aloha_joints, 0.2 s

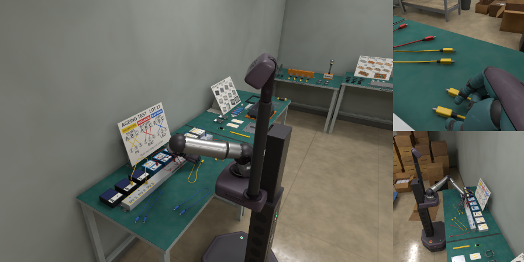R joints -37 76 -55 91 16 63 164, 464 -160 30, 15 -58 -80, -97 -26 0, 12, tips 15 28 124, 15 66 125, 6 43 74, -10 40 66, -22 39 59. Torso joints 686. Base. Camera -328 1086 1040, 47 -75 -47, -85 -53 0
[-0.646, 1.334, -0.964, 1.591, 0.277, 1.100, 2.870, 0.13, 0.015, 0.028, 0.124, 0.015, 0.066, 0.125, 0.006, 0.043, 0.074, -0.010, 0.040, 0.066, -0.022, 0.039, 0.059, 0.686, 0.000, 0.000, 0.000]

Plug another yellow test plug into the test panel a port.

[-0.638, 1.401, -0.996, 1.574, 0.349, 1.083, 2.823, 0.13, 0.015, 0.027, 0.124, 0.015, 0.066, 0.125, 0.006, 0.043, 0.074, -0.010, 0.040, 0.066, -0.021, 0.039, 0.059, 0.685, 0.000, 0.000, 0.000]
